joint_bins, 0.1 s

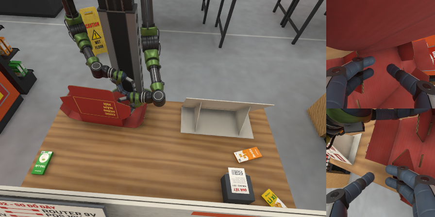R joints -34 -8 90 91 -50 53, 411 161 110, 40 68 -61, 31 -73 -60, 18, tips 0 -19 146, 12 17 146, -12 14 145. L joints 14 14 61 83 -106 43, 549 117 102, 29 -76 -58, -42 -65 63, 20, tips 0 19 145, 12 -18 147, -12 -18 147. Torso joints 724. Base. Camera 1161 383 955, -61 -2 -80, -7 100 2

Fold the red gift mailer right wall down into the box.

122 128 132 108 139 143 57 128 128 128 128 128 128 128 128 128 128 128 128 128 128 128 67 128 128 128 128 128 128 128 128 128 128 128 128 128
